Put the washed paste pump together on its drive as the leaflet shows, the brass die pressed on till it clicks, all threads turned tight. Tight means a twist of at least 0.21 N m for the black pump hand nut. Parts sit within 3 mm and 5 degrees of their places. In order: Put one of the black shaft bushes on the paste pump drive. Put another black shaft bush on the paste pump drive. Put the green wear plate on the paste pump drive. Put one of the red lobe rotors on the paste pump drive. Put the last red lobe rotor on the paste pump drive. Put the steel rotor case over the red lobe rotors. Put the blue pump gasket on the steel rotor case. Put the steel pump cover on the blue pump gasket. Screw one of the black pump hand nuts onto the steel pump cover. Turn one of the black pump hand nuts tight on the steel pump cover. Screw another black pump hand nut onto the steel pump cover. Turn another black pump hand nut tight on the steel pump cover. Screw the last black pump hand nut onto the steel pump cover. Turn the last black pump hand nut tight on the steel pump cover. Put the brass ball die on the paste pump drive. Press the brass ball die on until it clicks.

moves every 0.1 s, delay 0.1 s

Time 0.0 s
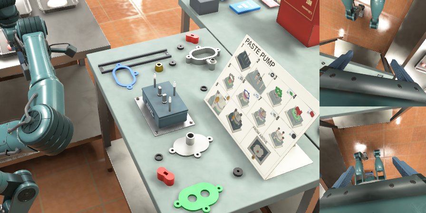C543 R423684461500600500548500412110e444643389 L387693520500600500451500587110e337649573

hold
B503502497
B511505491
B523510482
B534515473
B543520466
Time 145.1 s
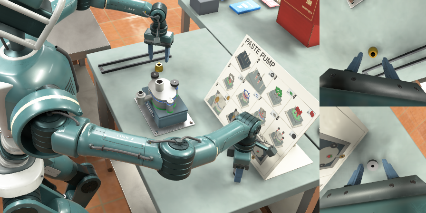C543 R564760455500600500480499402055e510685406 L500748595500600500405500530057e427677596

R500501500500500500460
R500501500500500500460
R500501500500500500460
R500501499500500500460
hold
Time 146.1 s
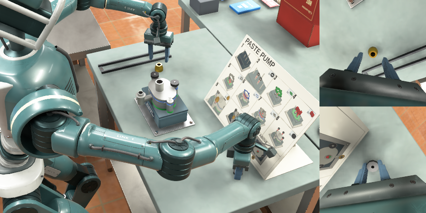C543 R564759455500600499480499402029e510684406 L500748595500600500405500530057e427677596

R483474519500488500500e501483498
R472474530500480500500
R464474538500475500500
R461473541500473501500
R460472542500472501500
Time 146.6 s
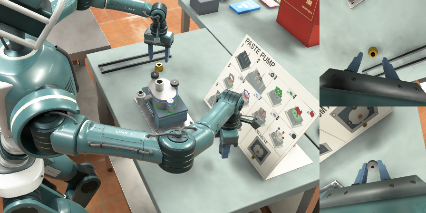C543 R549745472501600499518499402029e511676407 L500748595500600500405500530057e427677596

R460473542500472501500
R461473541500472501500
R461473541500472501500
R461473542500472500500e500483528
R461474542500473500500
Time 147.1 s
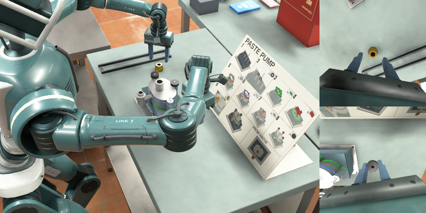C543 R529731492500600499562499421029e512671416 L500748595500600500405500530057e427677596

R463478539500474501500
R466484535500476501500
R474494527501482500500
R483503518500488500500
R492505509500494501500
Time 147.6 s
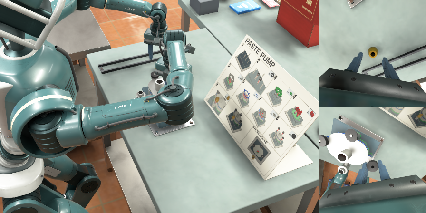C543 R511723510501600500589499454029e511665433 L500748595500600500405500530057e427677596

hold
hold
hold
R499503500501500500500
R498505499
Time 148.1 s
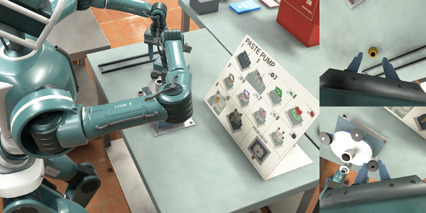C543 R510724512500600500590500457029e511666436 L500748595500600500405500530057e427677596

R498506499
R499506500
R500505500
R501505500
R500505500
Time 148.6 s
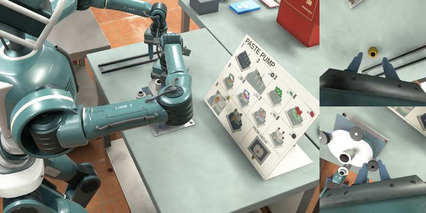C543 R509728512500600501590501457029e511668435 L500748595500600500405500530057e427677596

R500504500
hold
hold
hold
R500502500
R500504500
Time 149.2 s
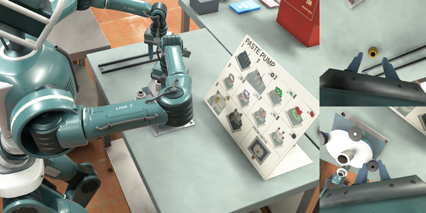C543 R509729512500600501590501457029e511669435 L500748595500600500405500530057e427677596

R500505500
R500505500500504500500
R500503500500525500500
R500503500500547500500
R500503500501556500500
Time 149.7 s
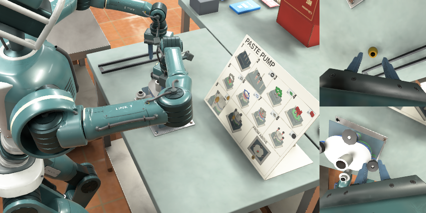C543 R509730511500600501569500428029e511669435 L500748595500600500405500530057e427677596

R500503500501558500500e499494502
R500503500500559500500 Le502496500
R500503500500560500500
R500503500501560499500
R500503500500559499500
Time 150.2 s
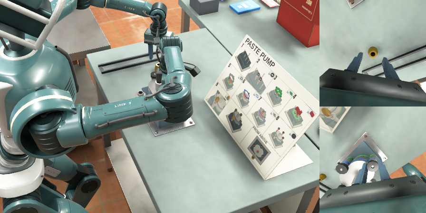C543 R509730512500600500477500403029e510666436 L500748595500600500405500530057e427676596

R500503500500559500500
R500503500501559500500
R500503500500559499500
R500502500500560499500
R500502500501560499500
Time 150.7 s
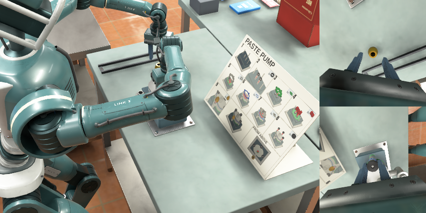C543 R509730512500600499403500477029e510665437 L500748595500600500405500530057e427676596

R500502500501559499500
R500502500500559499500
R500502500500559499500e498492501
R500502500500559499500
R500502500500559500500
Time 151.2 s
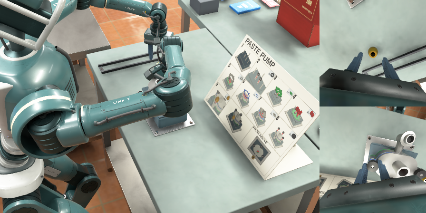C543 R510730512499600499436500577029e510663437 L500748595500600500405500530057e427676596

R500502500500560500500
R500502500500560500500
R500502500500559500500
R500502500500559500500
R500502500500559500500
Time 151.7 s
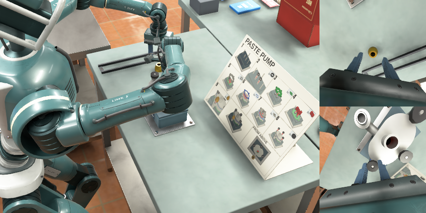C543 R510730512499600500550500587029e509659437 L500748595500600500405500530057e427676596

R500502500500555500500
R500502500500535500500
R500502500500513500500
hold
hold
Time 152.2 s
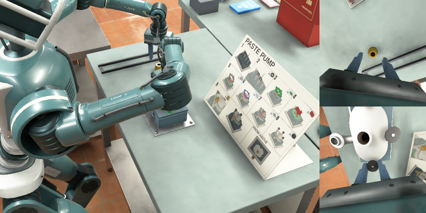C543 R509730512499600501587501549029e508657437 L500748595500600500405500530057e427676596

R500502500500500500512
hold
hold
hold
R500499500500496500500
R500499500500477499500e500499501
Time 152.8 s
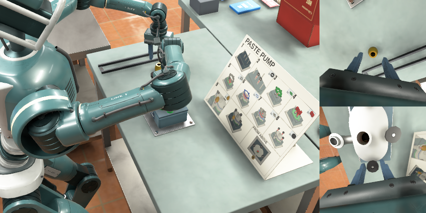C543 R509731512499600501587501550041e508658437 L500748595500600500405500530057e427676596

R500499500500456499500
R500498500500447500500
R500498500499445500500
R500499500500445499500
R500498500500445500500
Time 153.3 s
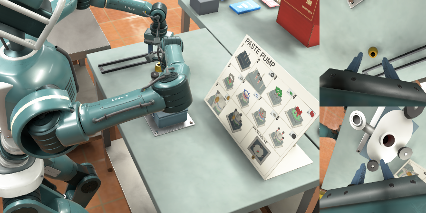C543 R509730511499600500529500596041e509659437 L500748595500600500405500530057e427676596

R500499500500444500500
R500500500500444500500
R500500500500445500500e500501500
R500500500500445500500
R500500500500445500500
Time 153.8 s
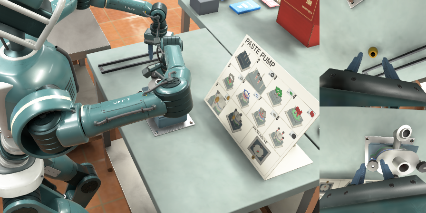C543 R509730511500600500432500573041e510662436 L500748595500600500405500530057e427676596

R500500500500445500500
R500500500500445500500
R500500500499444500500
R500500500499444500500
R500501500500445500500
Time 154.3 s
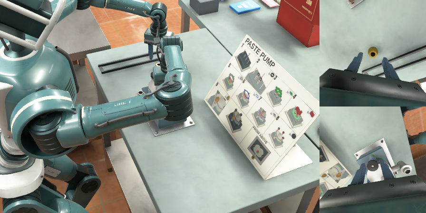C543 R509729512500600500406500467041e510666436 L500748595500600500405500530057e427676596

R500500500500445500500
R500500500500445500500
R500500500500445500500e500500501
R500500500499444500500
R500500501499444500500
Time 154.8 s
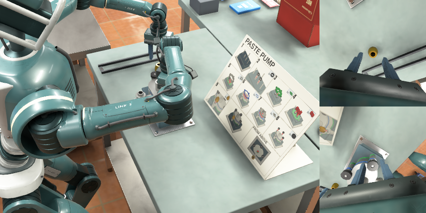C543 R510730511500600500471500404041e511667435 L500748595500600500405500530057e427676596

R500500500499445501500
R500500500500445501500
R500500500500449500460
R500500500500468500460
R500500500500488500465
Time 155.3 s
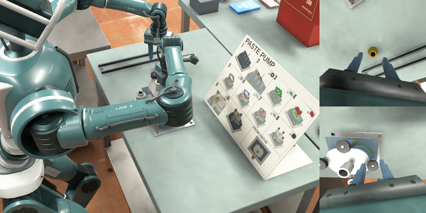C543 R509729512500600500571500429031e511669435 L500748595500600500405500530057e427676596

hold
hold
hold
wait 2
R500501500500524500500
R500501500500547500500
